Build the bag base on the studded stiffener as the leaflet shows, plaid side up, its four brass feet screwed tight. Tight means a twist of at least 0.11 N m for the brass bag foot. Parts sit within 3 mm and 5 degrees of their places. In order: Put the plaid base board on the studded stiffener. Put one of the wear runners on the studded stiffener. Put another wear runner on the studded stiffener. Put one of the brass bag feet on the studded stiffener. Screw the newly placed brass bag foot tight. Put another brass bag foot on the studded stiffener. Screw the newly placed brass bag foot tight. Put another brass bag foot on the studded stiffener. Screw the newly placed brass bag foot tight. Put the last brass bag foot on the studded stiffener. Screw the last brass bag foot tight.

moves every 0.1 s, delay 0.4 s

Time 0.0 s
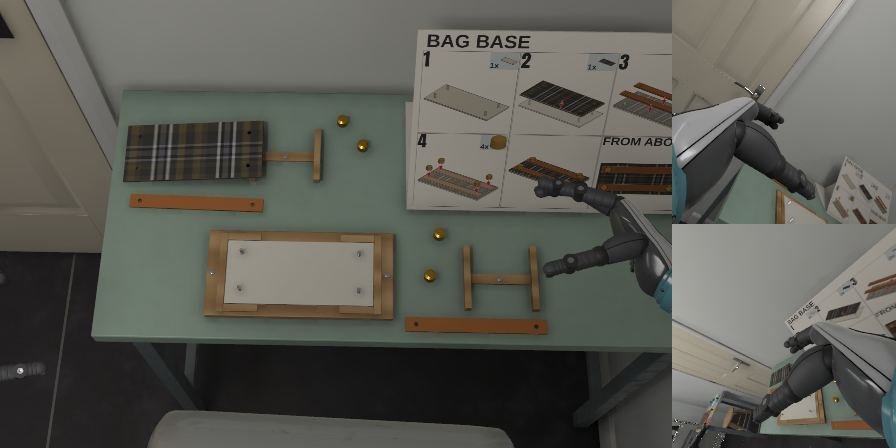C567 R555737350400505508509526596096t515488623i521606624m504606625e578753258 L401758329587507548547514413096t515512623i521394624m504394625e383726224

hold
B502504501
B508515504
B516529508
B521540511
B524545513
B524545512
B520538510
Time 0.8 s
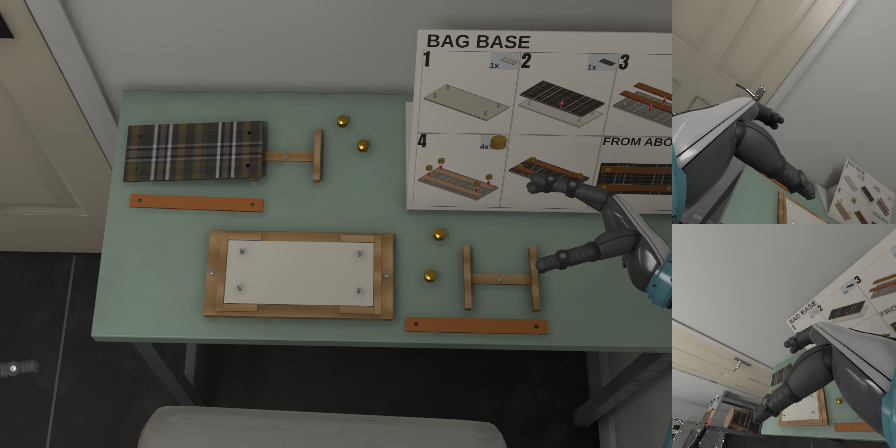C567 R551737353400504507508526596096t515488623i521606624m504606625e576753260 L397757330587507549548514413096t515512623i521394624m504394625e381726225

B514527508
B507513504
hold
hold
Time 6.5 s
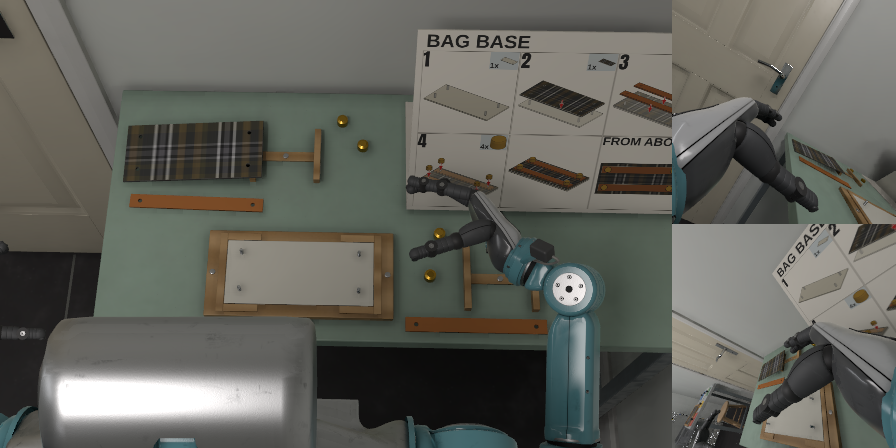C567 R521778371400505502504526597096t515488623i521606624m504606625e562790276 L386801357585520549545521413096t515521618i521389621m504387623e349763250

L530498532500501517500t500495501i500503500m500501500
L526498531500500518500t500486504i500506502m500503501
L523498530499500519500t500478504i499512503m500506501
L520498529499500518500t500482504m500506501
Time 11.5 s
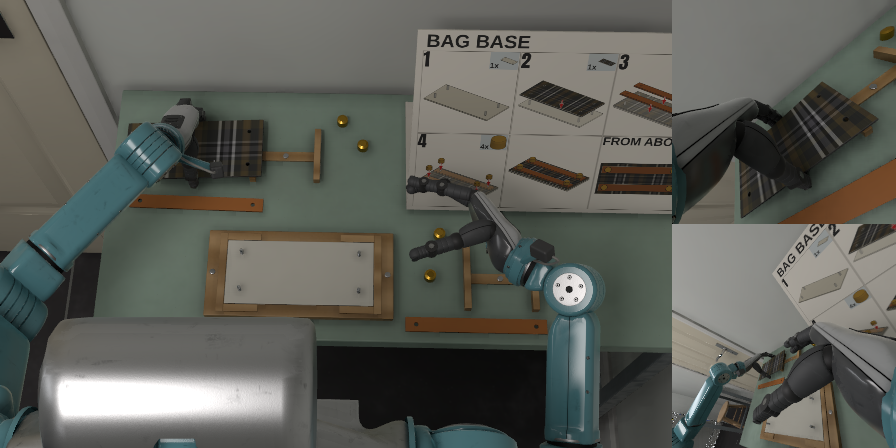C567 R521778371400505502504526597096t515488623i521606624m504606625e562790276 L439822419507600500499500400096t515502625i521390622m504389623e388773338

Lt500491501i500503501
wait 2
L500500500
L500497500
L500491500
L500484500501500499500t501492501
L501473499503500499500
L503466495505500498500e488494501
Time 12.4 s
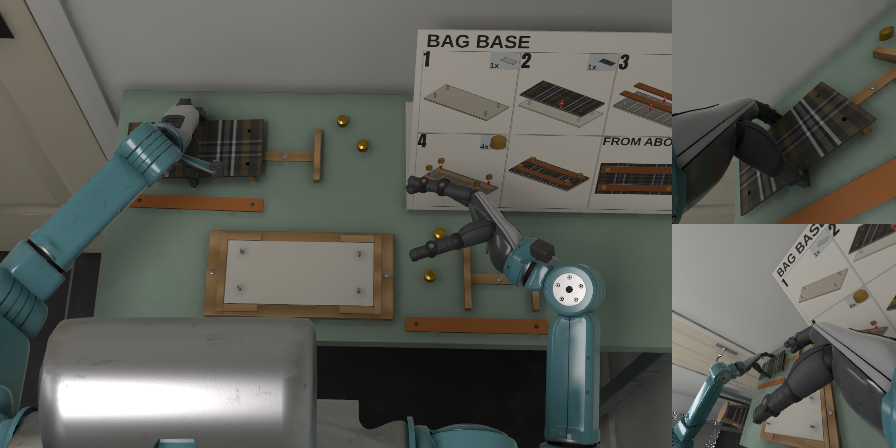C567 R521778371400505502504526597096t515488623i521606624m504606625e562790276 L439822418507600499499499400096t514500626i522388621m504388623e388773338

L515468483507500498500
L527476469508501498500m500503501
L534484461508501498500t500492501
L535489459507500498500
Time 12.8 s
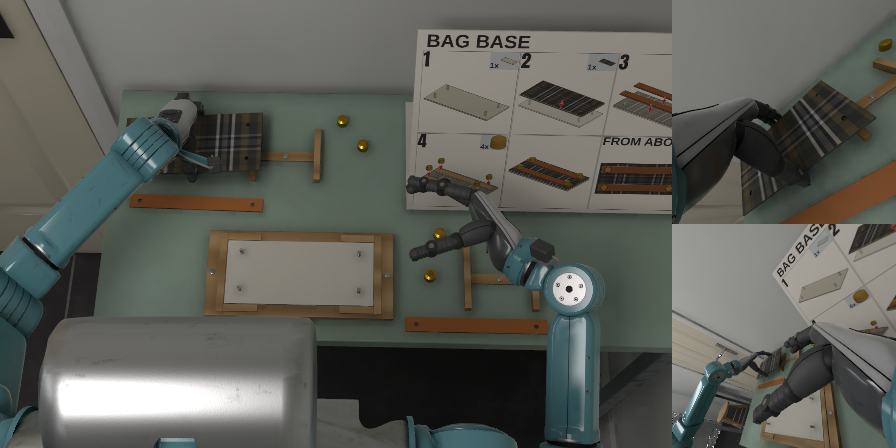C567 R521778371400505502504526597096t515488623i521606624m504606625e562790276 L440815418508600501499501400096t515500626i522388621m504388623e387772338

L537495459505500498500
L537500459502500500500
L538505460496501503500e528509498
L537509461492501506500e534505503
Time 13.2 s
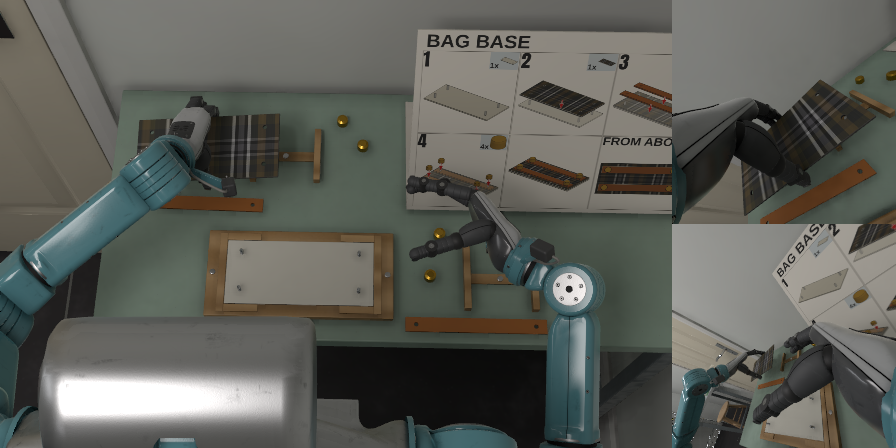C567 R521778371400505502504526597096t515488623i521606624m504606625e562790276 L449804407511599512499513401096t515500626i522388621m504388623e384775334

L535512464490500507500
L532513467490500506500
L525511475492500505500
L517508482495501503500
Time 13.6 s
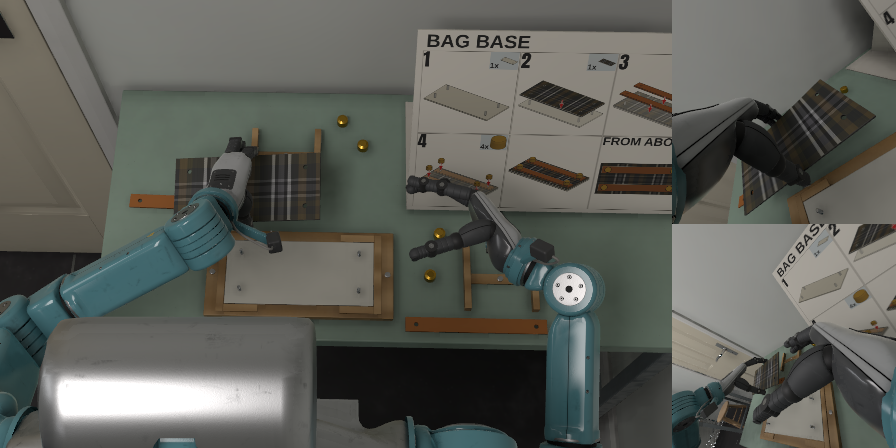C567 R521778371400505502504526597096t515488623i521606624m504606625e562790276 L465803389511598515498515401096t515500626i522388621m504388624e393781331

L511505489497501502500
L506503493497500501500
L504501497
L502501498
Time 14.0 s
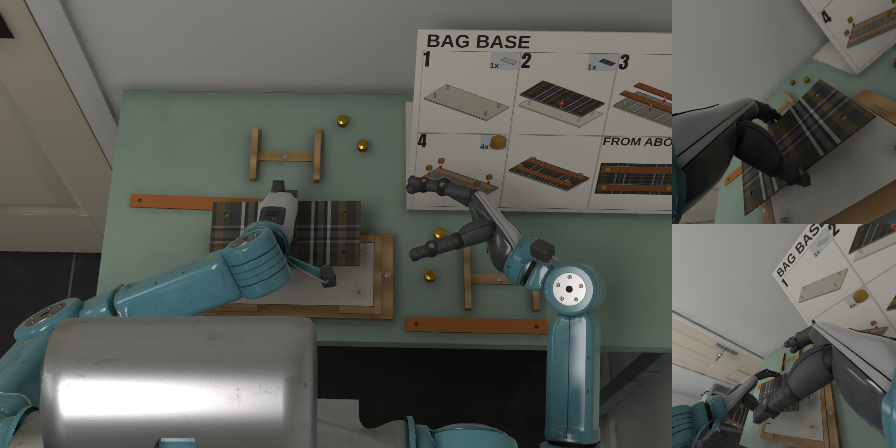C567 R521778371400505502504526597096t515488623i521606624m504606625e562790276 L478809375502600502498502400096t515500626i522388621m504388624e408783330

hold
hold
L500500500500500501500
hold
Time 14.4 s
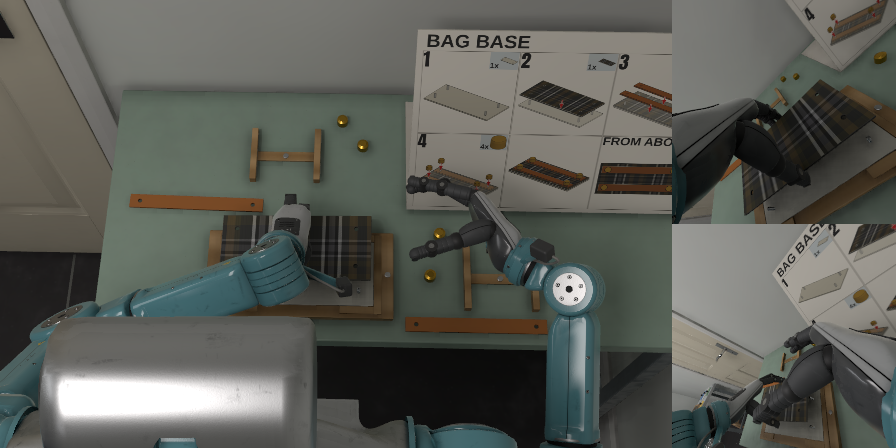C567 R521778371400505502504526597096t515488623i521606624m504606625e562790276 L481810371500600498497498400096t515500626i522388621m504388624e412783329

hold
hold
L500500499
L501502498
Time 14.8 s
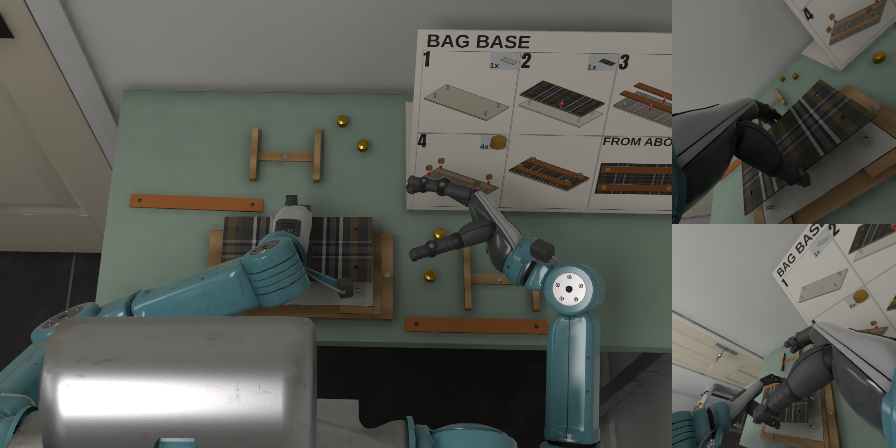C567 R521778371400505502504526597096t515488623i521606624m504606625e562790276 L481810371500600498497498400096t515500626i522388621m504388624e412783329

L501503496
L500503495500500501500
L500503495
L501503496500500501500
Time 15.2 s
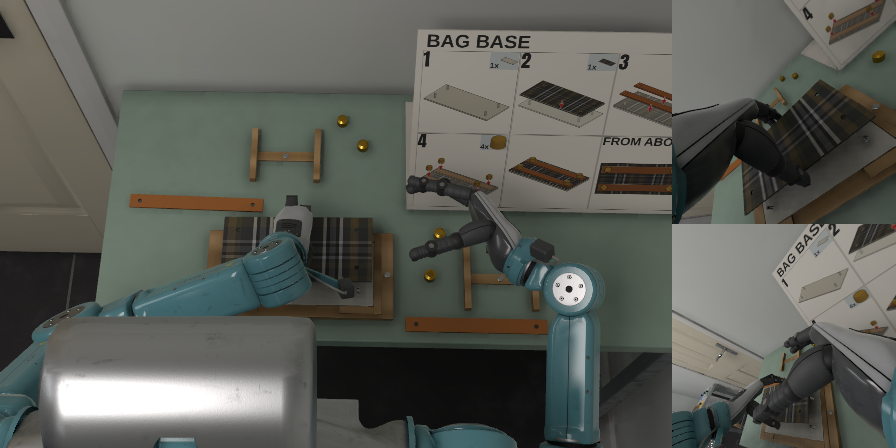C567 R521778371400505502504526597096t515488623i521606624m504606625e562790276 L481810371500600498497498400096t515500626i522388621m504388624e412783329

L501503496
L501503496500500501500
L501503496
L501503496500501501500
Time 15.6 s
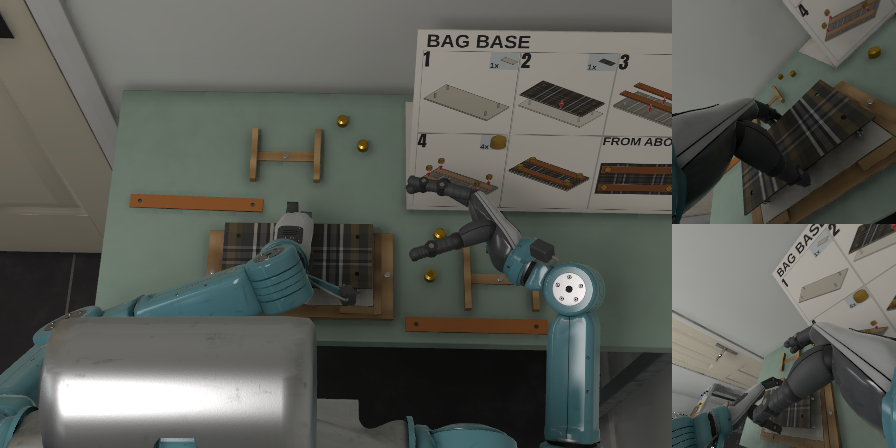C567 R521778371400505502504526597096t515488623i521606624m504606625e562790276 L481812369499600498497498400096t515500626i522388621m504388624e412784328

L500504495
L500504495500500501500
L501503496
L501503498500500501500
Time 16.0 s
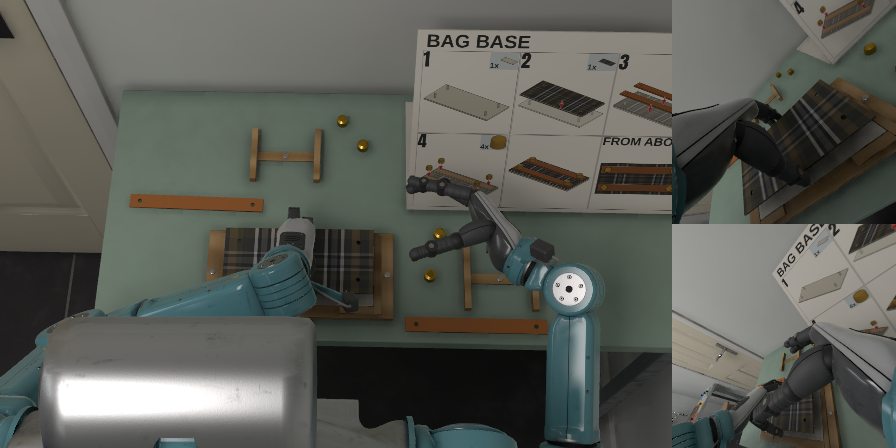C567 R521778371400505502504526597096t515488623i521606624m504606625e562790276 L482813367497600498497498400096t515500626i522388621m504388624e413785327

L500505499
L500505499
L500505500
L500505500
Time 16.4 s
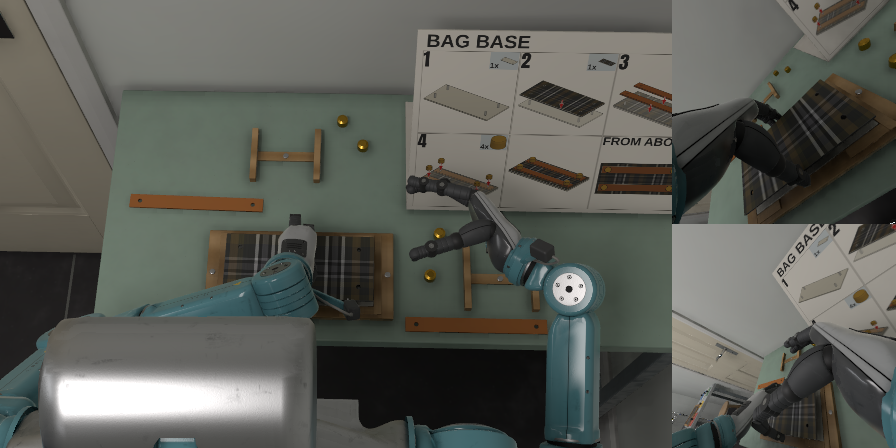C567 R521778371400505502504526597096t515488623i521606624m504606625e562790276 L482815365496600498497498400096t515500626i522388621m504388624e413785326

L500506500
L500506500e498499501
L500504500
hold
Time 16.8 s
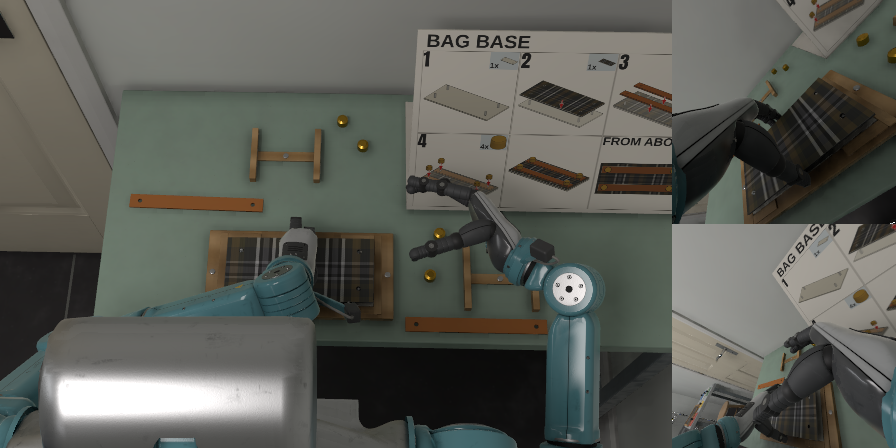C567 R521778371400505502504526597096t515488623i521606624m504606625e562790276 L482817365496600498497498400096t515500626i522388621m504388624e413786326

L500500500
hold
hold
hold
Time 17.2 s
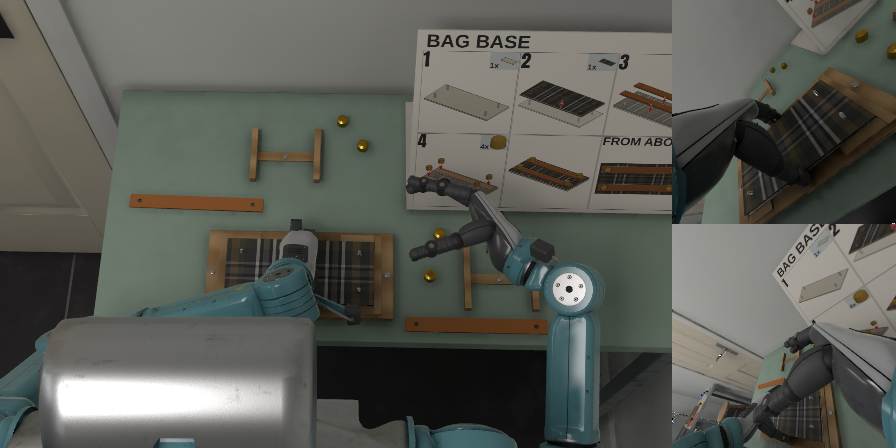C567 R521778371400505502504526597096t515488623i521606624m504606625e562790276 L482819365496600498497498400096t515500626i522388621m504388624e412786326

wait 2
Lt504506499i500497498m500500501
Lt504507499m500500501
Lt503507499i501496498m500501500
Lt503506499m500500499
Lt503502499i500499500m500499498
Lt502500500i500501501
Lt501500500m500500499
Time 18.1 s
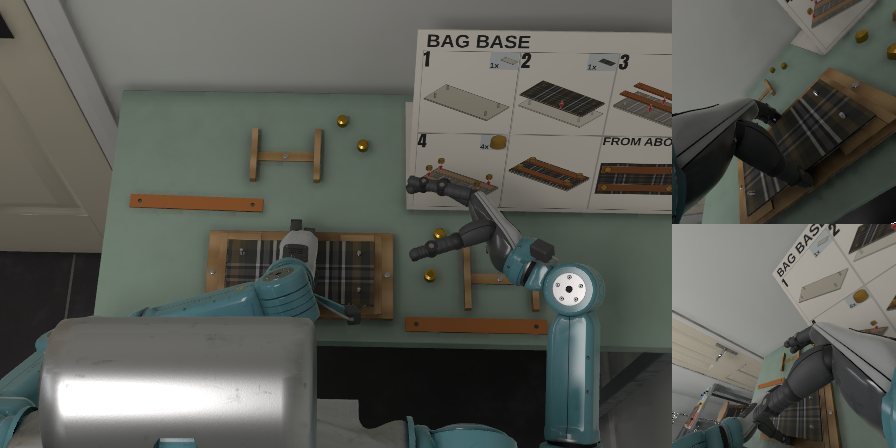C567 R521778371400505502504526597096t515488623i521606624m504606625e562790276 L482819365496600498497498400096t518504625i522386620m504387624e412786326

Lt500504499i500502501m500501501
Li500502502m500502502
Li500502501
Li500502501m500501501
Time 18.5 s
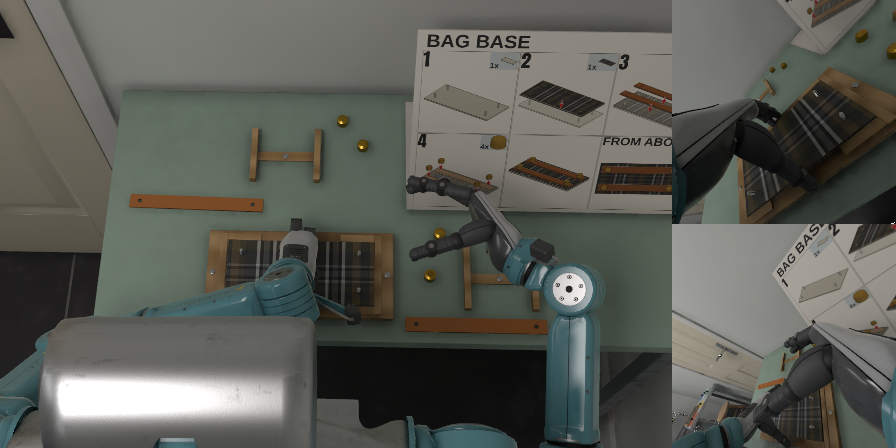C567 R521778371400505502504526597096t515488623i521606624m504606625e562790276 L482819365496600498497498400096t521508624i522384619m504387622e412786326

Li500501500m500501501
L500499500t494502499i499505503m500504501
L500495501m500505500
L500490502m500505500
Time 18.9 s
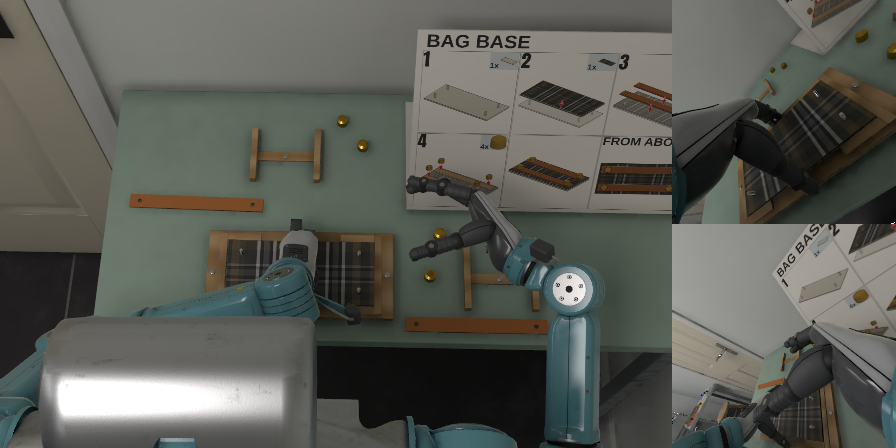C567 R521778371400505502504526597096t515488623i521606624m504606625e562790276 L482819365496600498497498400096t521512623i522387621m504388624e412786326

L500489502m500504500
L500492501m500501500
Lm500499500
hold
hold
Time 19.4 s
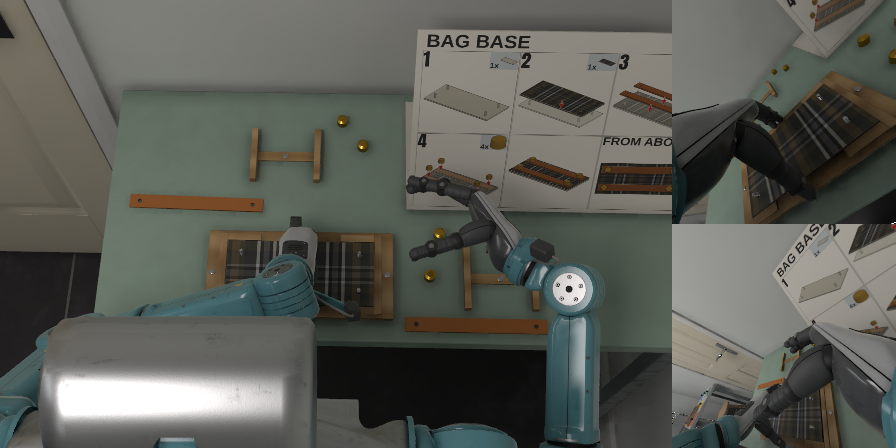C567 R521778371400505502504526597096t515488623i521606624m504606625e562790276 L482816366496600498497498400096t515514622i521392623m504393624e413785327

Lm500501500
Li498501500m500515500
Lt500499500i496501500m500547486
Li495502500m502559463
Lm502543456
hold
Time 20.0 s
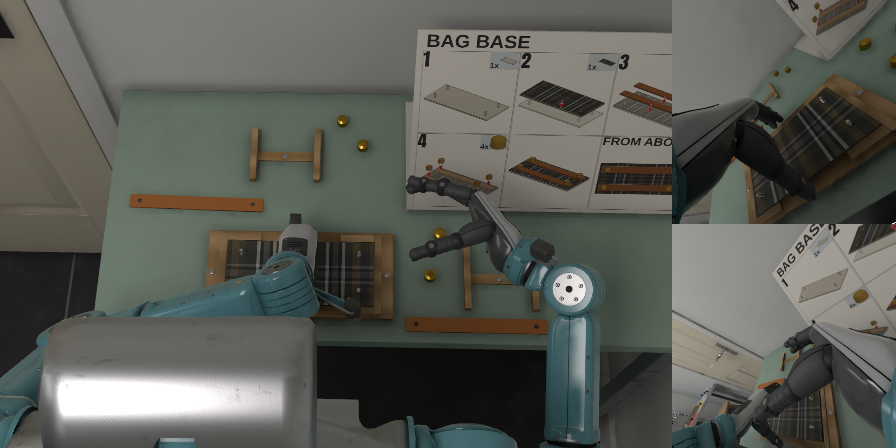C567 R521778371400505502504526597096t515488623i521606624m504606625e562790276 L482815366496600498497498400096t515514622i521392623m504392624e413785327

hold
Lm501501494
Lm501500495
hold
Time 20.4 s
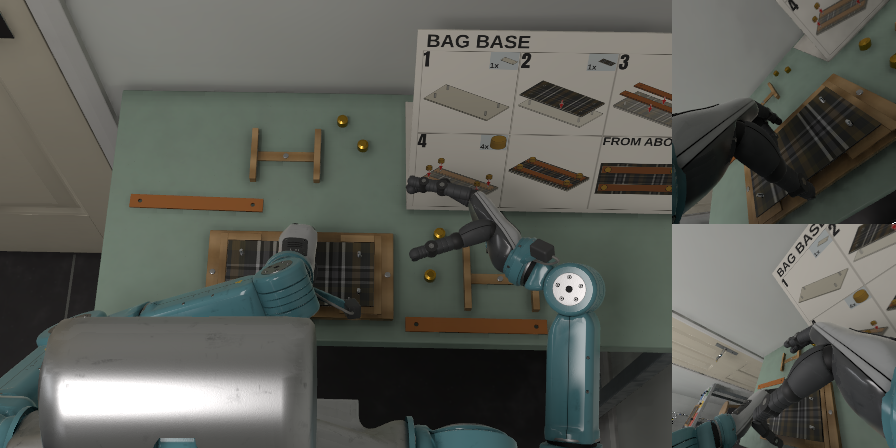C567 R521778371400505502504526597096t515488623i521606624m504606625e562790276 L482815366496600498497498400074t515513622i516394623m505453591e413785327

hold
hold
hold
hold
